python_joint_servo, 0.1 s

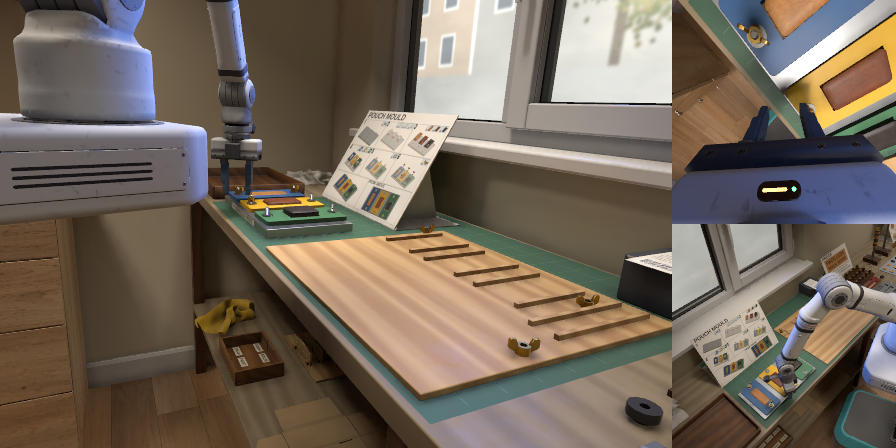R joints -42 53 102 0 25 -3, 455 355 67, 0 0 -100, 70 -71 0, 44. Torso joints 610. Base. Camera -95 -633 270, 64 73 -24, 76 -65 5
arm.servo_j([-0.730, 0.925, 1.785, 0.004, 0.435, -0.048])
arm.gripper.move(0.044)
torso.move(0.610)
base.move(0.000, 0.000, 0.000)

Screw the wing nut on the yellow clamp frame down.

arm.servo_j([-0.702, 0.933, 1.766, 0.007, 0.445, -0.079])
